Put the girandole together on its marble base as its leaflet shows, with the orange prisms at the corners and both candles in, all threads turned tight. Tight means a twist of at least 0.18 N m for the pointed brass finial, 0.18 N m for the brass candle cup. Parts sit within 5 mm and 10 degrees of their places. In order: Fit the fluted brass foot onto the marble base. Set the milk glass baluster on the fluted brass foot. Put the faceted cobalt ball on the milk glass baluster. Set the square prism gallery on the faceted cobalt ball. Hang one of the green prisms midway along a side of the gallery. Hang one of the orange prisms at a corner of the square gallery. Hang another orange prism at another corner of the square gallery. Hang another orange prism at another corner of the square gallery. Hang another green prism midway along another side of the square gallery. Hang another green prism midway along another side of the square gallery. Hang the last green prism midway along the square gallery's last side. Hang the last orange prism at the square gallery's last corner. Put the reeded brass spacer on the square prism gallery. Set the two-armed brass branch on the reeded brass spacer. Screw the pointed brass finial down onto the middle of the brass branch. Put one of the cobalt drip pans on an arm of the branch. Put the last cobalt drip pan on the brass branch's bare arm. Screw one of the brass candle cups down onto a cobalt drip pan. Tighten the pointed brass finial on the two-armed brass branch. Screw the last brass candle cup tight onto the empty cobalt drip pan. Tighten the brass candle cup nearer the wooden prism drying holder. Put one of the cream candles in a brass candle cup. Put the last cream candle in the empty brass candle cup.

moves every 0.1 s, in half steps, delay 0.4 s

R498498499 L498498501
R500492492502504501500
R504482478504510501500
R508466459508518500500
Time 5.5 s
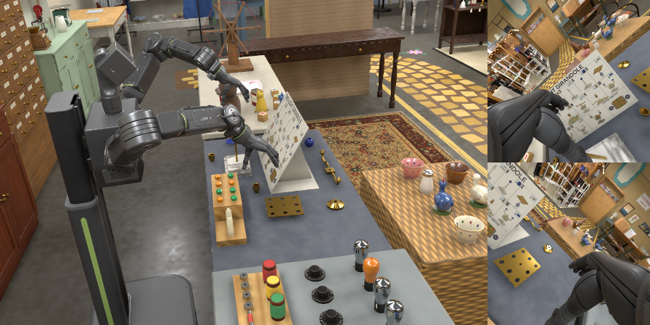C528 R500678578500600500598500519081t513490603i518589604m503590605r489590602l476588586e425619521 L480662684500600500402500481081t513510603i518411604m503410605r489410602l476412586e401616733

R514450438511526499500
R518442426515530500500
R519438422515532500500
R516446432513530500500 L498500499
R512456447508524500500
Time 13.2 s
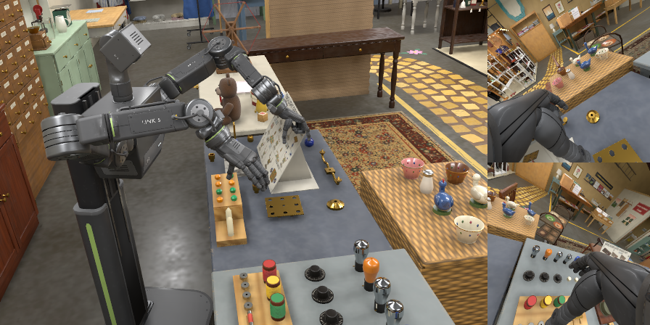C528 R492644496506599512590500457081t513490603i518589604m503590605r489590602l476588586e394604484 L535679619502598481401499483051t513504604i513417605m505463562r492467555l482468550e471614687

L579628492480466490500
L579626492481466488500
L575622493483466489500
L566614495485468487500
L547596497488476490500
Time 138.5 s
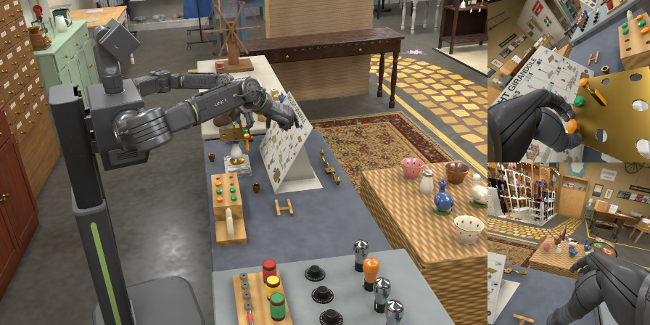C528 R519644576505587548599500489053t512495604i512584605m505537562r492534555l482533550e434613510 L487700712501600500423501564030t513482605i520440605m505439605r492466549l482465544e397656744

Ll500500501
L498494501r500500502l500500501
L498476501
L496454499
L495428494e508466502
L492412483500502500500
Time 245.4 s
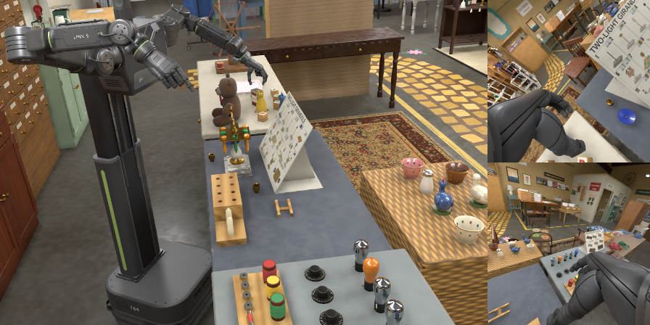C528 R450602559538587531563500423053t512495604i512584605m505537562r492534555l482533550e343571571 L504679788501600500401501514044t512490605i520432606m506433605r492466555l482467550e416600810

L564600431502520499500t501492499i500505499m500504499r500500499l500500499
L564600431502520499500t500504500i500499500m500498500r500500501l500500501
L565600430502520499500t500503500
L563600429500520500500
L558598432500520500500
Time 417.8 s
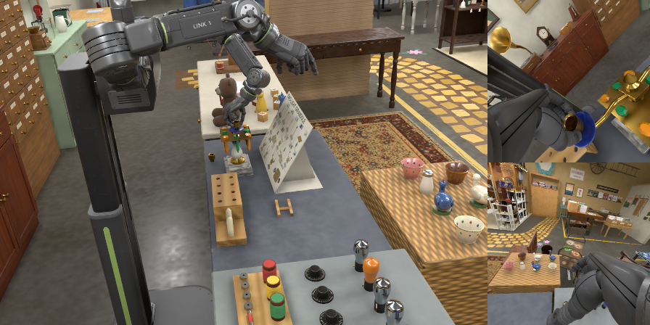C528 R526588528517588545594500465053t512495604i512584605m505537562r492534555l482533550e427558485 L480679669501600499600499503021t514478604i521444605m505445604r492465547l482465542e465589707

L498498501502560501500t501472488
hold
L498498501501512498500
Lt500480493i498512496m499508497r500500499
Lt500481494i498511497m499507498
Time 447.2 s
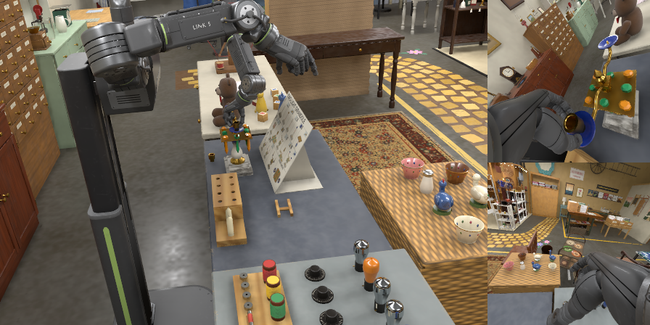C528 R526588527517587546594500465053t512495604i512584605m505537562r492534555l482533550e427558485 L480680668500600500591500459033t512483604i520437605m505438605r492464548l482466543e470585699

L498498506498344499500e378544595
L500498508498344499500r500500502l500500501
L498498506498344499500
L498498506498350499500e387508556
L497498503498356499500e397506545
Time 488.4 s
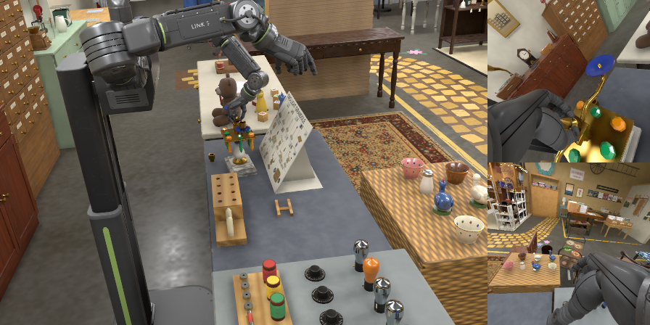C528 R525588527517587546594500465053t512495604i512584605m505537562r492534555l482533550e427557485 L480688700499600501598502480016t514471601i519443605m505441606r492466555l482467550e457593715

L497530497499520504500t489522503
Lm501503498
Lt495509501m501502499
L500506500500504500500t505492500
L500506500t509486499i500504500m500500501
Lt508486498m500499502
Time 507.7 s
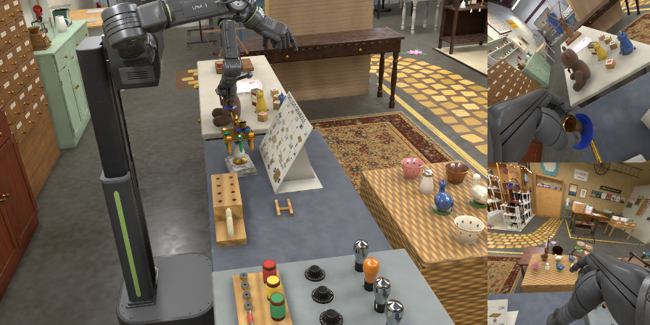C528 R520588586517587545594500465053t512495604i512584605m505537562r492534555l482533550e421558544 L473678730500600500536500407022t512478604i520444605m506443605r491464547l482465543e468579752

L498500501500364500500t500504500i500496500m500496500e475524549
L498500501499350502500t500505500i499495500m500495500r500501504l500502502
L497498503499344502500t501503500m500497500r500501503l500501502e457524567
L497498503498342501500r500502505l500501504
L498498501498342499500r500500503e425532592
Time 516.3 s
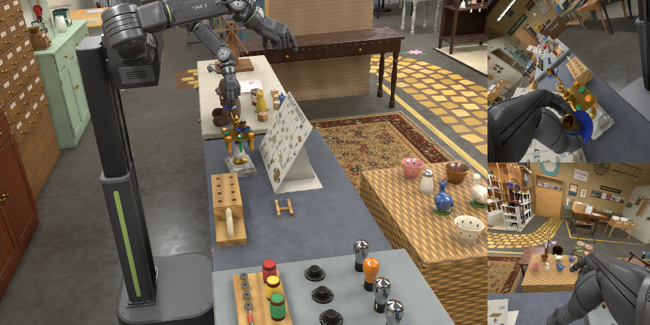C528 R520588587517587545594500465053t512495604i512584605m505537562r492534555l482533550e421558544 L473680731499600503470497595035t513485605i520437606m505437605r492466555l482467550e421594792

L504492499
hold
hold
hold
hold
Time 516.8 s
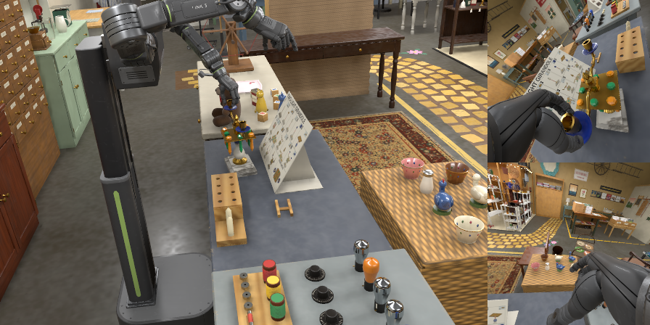C528 R520588587517587545594500465053t512495604i512584605m505537562r492534555l482533550e421558544 L472679730498600501416498553035t513485605i520437606m505437605r492466555l482467550e411600794

Lt500498500i500502500m500502500
Lt500492500i500508500m500507500
Lt500493500i500507500
Lt501489498i499506499m500505499r500500499
Lt502479493i499510496m499509496r500500497l500500498
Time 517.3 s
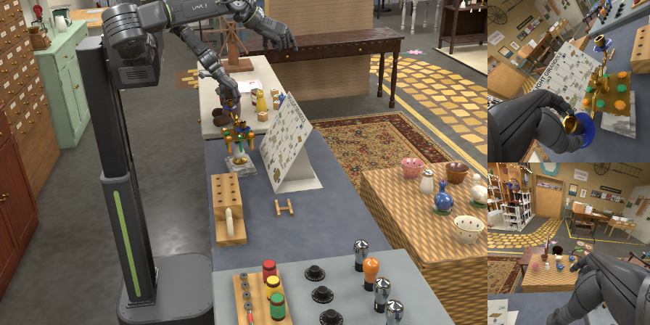C528 R520588587517587545594500465053t512495604i512584605m505537562r492534555l482533550e421558544 L473679730500600500411500545035t513485605i520437606m505437605r492466555l482467550e411600794

Lt503470488i498515495m499514494l501500498
hold
Lt503471488i498516495r500500498l501499498
Lm500513495r500500498
L498498499500516500500t502477491i498513496m500511496r500500498l500500498
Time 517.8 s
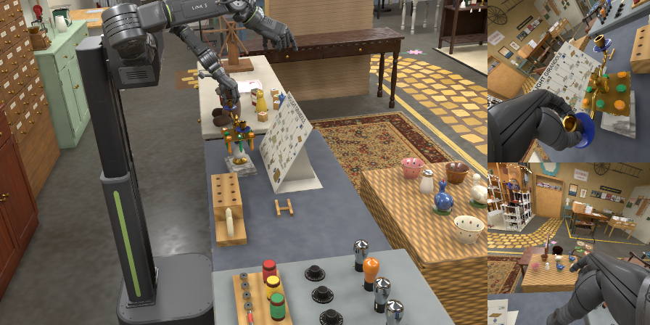C528 R520588586517587545594500465053t512495604i512584605m505537562r492534555l482533550e421558544 L473679730500600500411500545023t513478604i520443605m505443605r492466554l482467549e411600794

L498500499500540500500t501480493i498511497m500509497r499500498l500500498
L498500499500564500500r499500498
L498500499500582500500r500500498l500500498e528476498
L500498500500592500500t502477491i498513496m500511495r500499498l500499498
L500498500499602498500t503473490i498515496m500513495
L500498500499612498500t503472488i498516495m500514494
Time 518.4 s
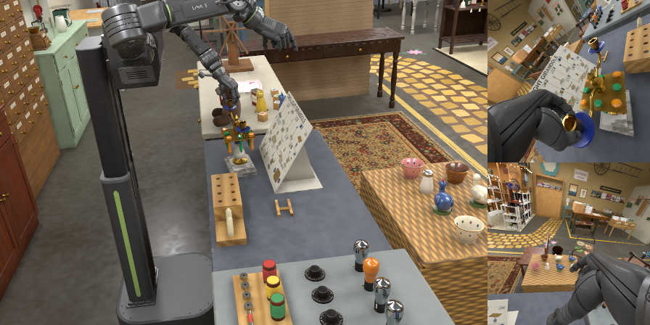C528 R520588587517587545594500465053t512495604i512584605m505537562r492534555l482533550e421558544 L472679730500600500415500552022t513477604i520443605m505443605r492466550l483467546e411600794

L501498498496622499500r500499499l500499499
L499498498496634501500
L499498496496646501500e600518459
L497498495496652501500e612512448
L497498495498656501500e616504439
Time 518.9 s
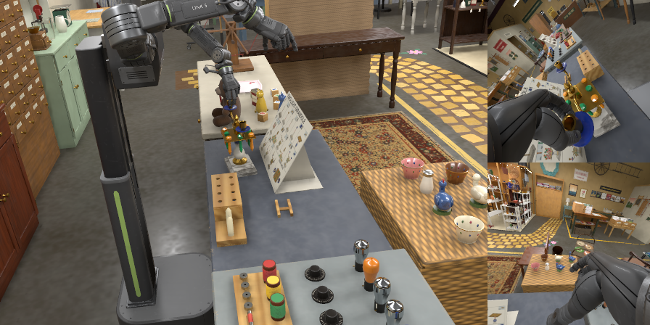C528 R520588586517587545594500465053t512495604i512584605m505537562r492534555l482533550e421558544 L473679730500600502469498595021t513477604i520443605m504443604r492465548l482466543e417596793

L495498494499656502500e619488429
L495498494502656501500e626466414
L495498496502658501500e625444402
L496498499504658501500t501470488i497514495m500511496e612436398
L496498499504658501500e596432395
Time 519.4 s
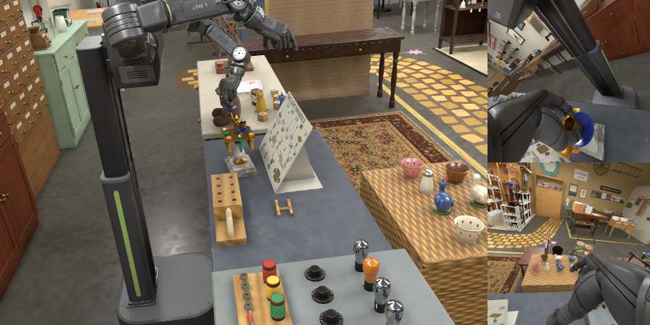C528 R520588587517588545594500465053t512495604i512584605m505537562r492534555l482533550e421558544 L473679730501600499554500584021t513477604i520444605m504444604r492464547l482465542e435599785

L496498501504656501500e580442399
L496498501504656499500e568438399
L496498501504652499500t498471488e551444411
L496498501502638501500
L496498501502612501500
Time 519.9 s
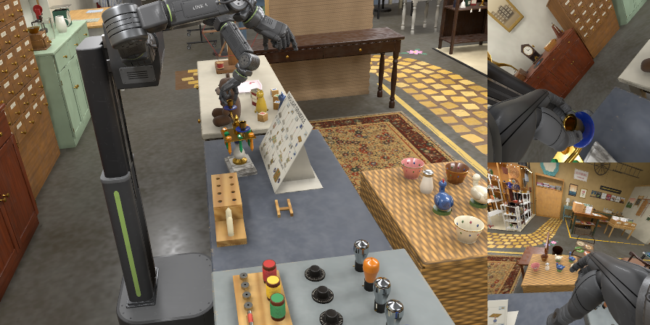C528 R520588587517588545594500465053t512495604i512584605m505537562r492534555l482533550e421558544 L473679730501600498598499482021t515478604i519444605m504445604r492464547l482465542e457589769

L496498501502574501500
hold
hold
hold
hold
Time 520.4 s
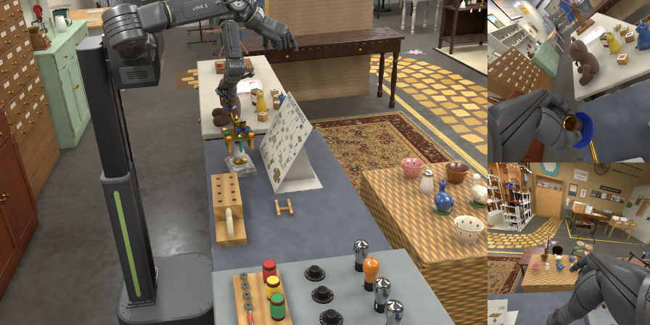C528 R520588586517587545594500465053t512495604i512584605m505537562r492534555l482533550e421558544 L473679730500600499545499411021t514478604i519443605m504444605r492464547l482465542e467579754

L494498500500498500500t499474490i499514495m500511495
L494498500500494500500t499488496i500507498m501505498
L494498500501486498500t500501500i499500500m500499500
L496498501501472498500t500501500i499499500e499504502
L496500501501434498500t500501500i499498500m499499500
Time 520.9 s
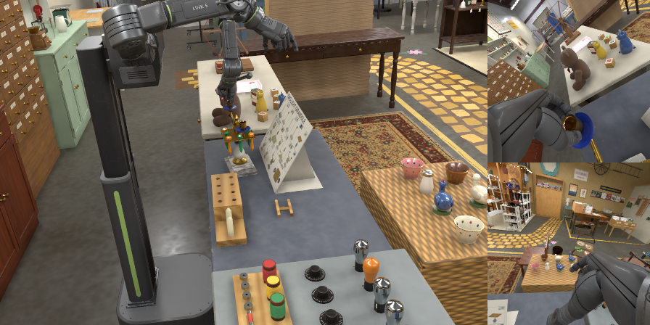C528 R520588586517587545594500465053t512495604i512584605m505537562r492534555l482533550e421558544 L473679730500600500535500406021t513478604i519443605m504444605r492464547l482465542e468578752

L498500499500394500500t500501500i500498500m500498500
L500500500500364500500t500503500i500496500m500496500e474526551
L499500502500350500500t500505500i500495500m501495500r500500503l501502502
L501500502500344500500i500497500r500501503l500502504e456528570
L499500502498342499500t499502500r500500504l500501503
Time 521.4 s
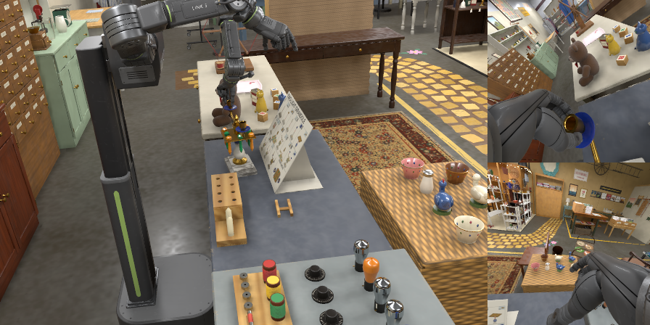C528 R520588586517587545594500465053t512495604i512584605m505537562r492534555l482533550e421558544 L472679730500600500555500416026t513481604i519441605m504443605r492464547l482465542e467579753

L499500502498340499500r500500503l500500505e423540596
L499500502498340499500r500500503e400552604
L499498504499340502500e381560606
L498498506499340502500r500500502
L498498508498340501500l500500501
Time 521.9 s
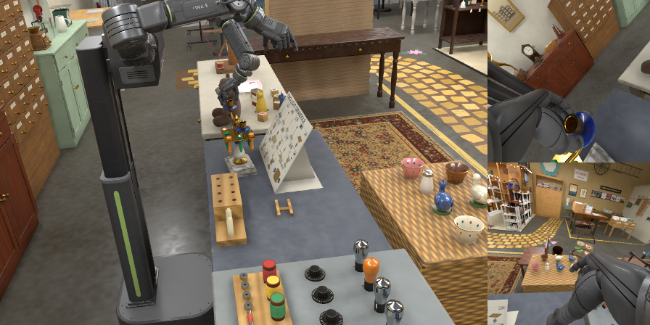C528 R520588586517587545594500465053t512495604i512584605m505537562r492534555l482533550e421558544 L472679729500600500600500493035t513485604i519437605m505438605r492465550l482467546e460585765

L498498506498340499500
L499498504498344499500r500501501e377512557
L497498503498348499500
L498498501498362499500e407504533
L496496499497378497500r500501501e420512522
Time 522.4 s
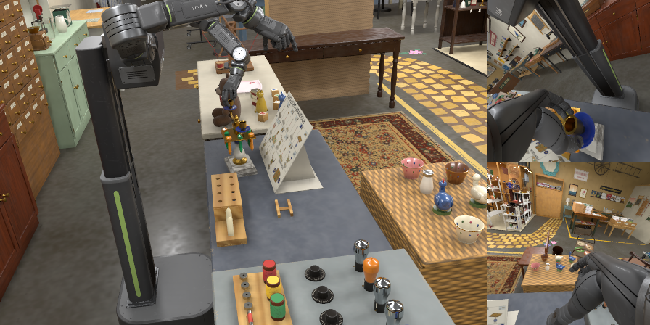C528 R520588587517587545594500465053t512495604i512584605m505537562r492534555l482533550e421558544 L473679730500600501543499590035t513485604i519437605m505437605r492465554l482467550e439593784

L495494494495390496500e429528514
L497494495495394494500
L499494498497396495500
L501492498498418493500
L502492499498448493500
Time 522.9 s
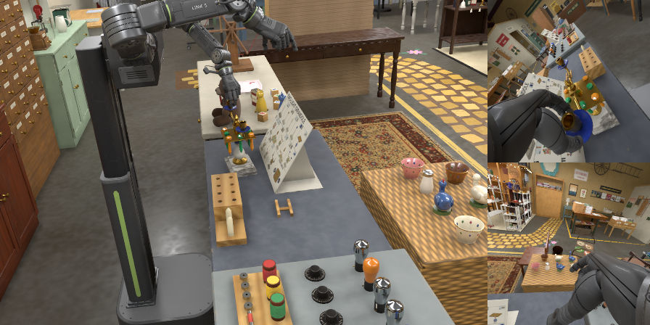C528 R520588587517587545594500465053t512495604i512584605m505537562r492534555l482533550e421558544 L472680731498600502450497587035t513485604i519437605m505437605r492466555l482467550e419595793

hold
hold
hold
hold
Lt500499500i501501500m501501500
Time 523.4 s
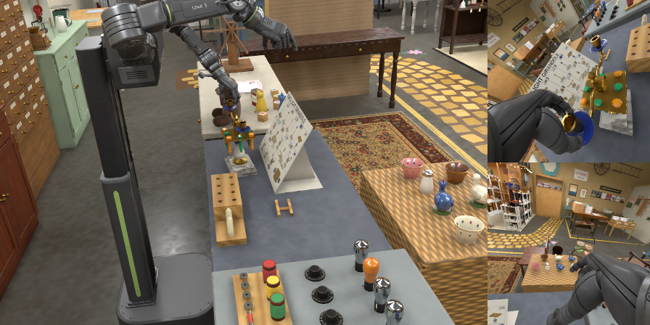C528 R520588587517587545594500465053t512495604i512584605m505537562r492534555l482533550e421558544 L472679730499600500413499549035t513485604i519437605m505437605r492467556l482467550e411600794

Lt500493500i501507500m501506500
L500498500t500489500i500511500m500510500
Lt500494499i499503499m500503499r500500499
L500500500t501486496i499506498m499506497r500500498l500500498
L498500499t503475491i498511496m499510495r500500497
Lt503472489i499513496m499512495l501500498
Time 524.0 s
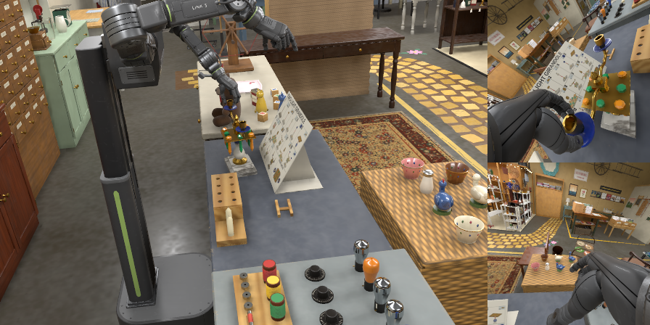C528 R520588587517587545594500465053t512495604i512584605m505537562r492534555l482533550e421558544 L472679730500600500411500545032t513483604i520438606m506439605r492467556l482467550e411600794

Lt503471488i498515495m500513495r500500498l501499498
Lr500500498
L498498499500516500500r500500498l500500498
L498498499500538500500r500500498l500500498
L498500499500562500500
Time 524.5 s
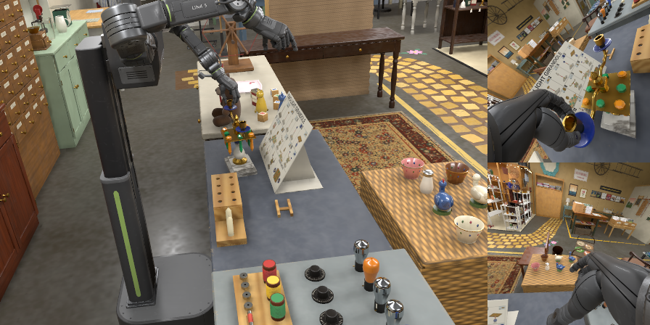C528 R520588587517587545594500465053t512495604i512584605m505537562r492534555l482533550e421558544 L472679730500600500411500545022t512477604i520443605m504444604r492467553l482467548e411600794

L499500498500580500500r500500498l500500498
L500498500498590499500e539476495
L500498500498600499500
L501498498498610499500r500499499l500499499
L501498498498620499500
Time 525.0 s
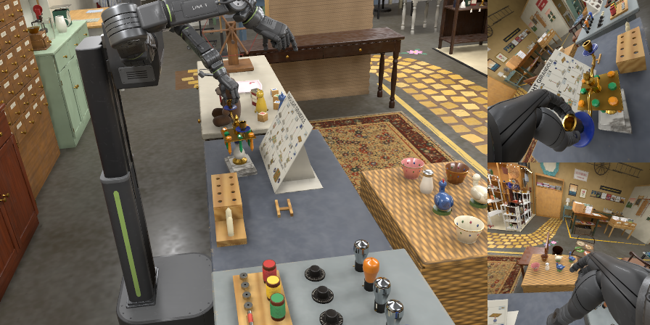C528 R520588587517587545594500465053t512495604i512584605m505537562r492534555l482533550e421558544 L472679730499600501423499563021t512477604i520443605m505444604r492467550l482466545e411599794

L499498496496634499500
L499498496496646501500
L497498495496652501500r499499499e609514449
L497498495498656501500e616504439
L495498494499656502500e619490429
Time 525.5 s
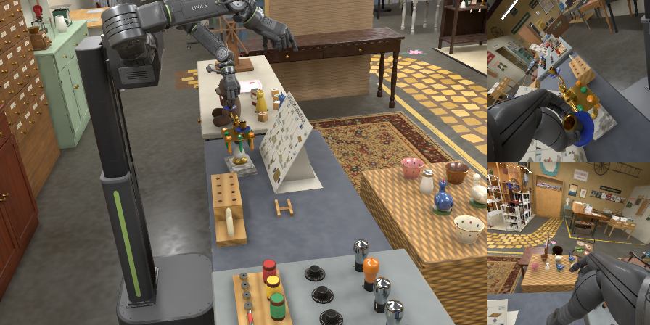C528 R520588586517587545594500465053t512495604i512584605m505537562r492534555l482533550e421558544 L473679730499600502475498597021t513477604i520442605m505443604r492466548l482465543e420597792

L495498494502656501500e626466414
L495498496502656501500e622448405
L494498498504658501500e611434400
L494498500504658501500e598436394
L496498501504656501500t499471488m500511496r500499499e580438401
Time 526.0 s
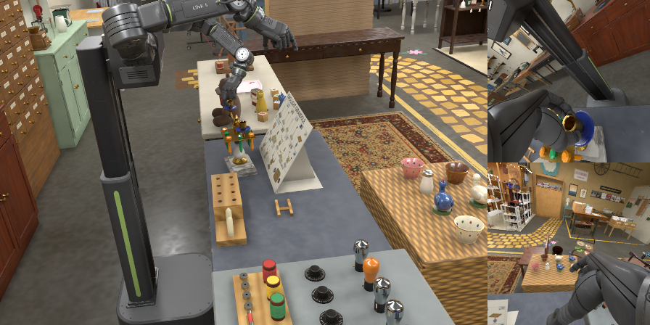C528 R520588587517588545594500465053t512495604i512584605m505537562r492534555l482533550e421558544 L473679730501600499577500564021t513477604i520443605m505444604r491465547l482465543e440599783

L496498501504656501500e566446405
L495498503504652499500e551444411
L497498503502640499500e540450420
L498498501502616501500
L498498501502578501500
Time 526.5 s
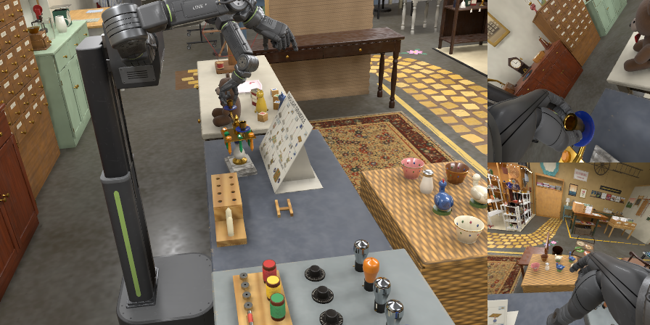C528 R520588586517587545594500465053t512495604i512584605m505537562r492534555l482533550e421558544 L473679729501600498593499464021t514477604i520443605m505445604r491465547l482465543e460587765

hold
hold
hold
hold
hold
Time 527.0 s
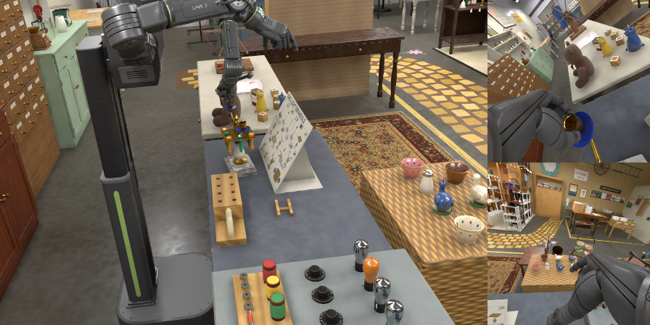C528 R520588586517587545594500465053t512495604i512584605m505537562r492534555l482533550e421558544 L472679729500600499542499409021t513477604i520443605m506444605r491464547l482465543e468578752

hold
hold
L496498501
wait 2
L496498501500498500500t501480493i499511497m499509496
L496498501500492500500t500494498i500503499m500503499
L496498501500486500500t500501500i500499500m500499500
L496498501500472500500t500501500i499499500
L498498501500434500500t500501500i499498500m500498500
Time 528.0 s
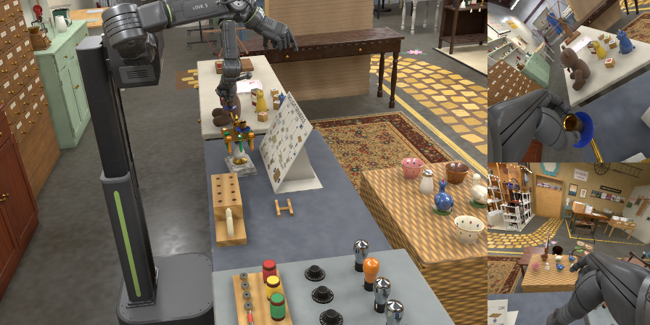C528 R520588586517587545594500465053t512495604i512584605m505537562r492534555l482533550e421558544 L472679729500600500535500406021t512477604i520443605m506444605r491464547l482465543e468578751

L499500502500394500500t500502500i500498500m500498500e482522539
L499500502500364500500t500506500i500495500m500495500r500500501l500500501
L499500502500350500500r500501503e468528559
L499500502498344499500i500498500l500502504
L502498501498342499500t500501500i500501500r500501505l500501503
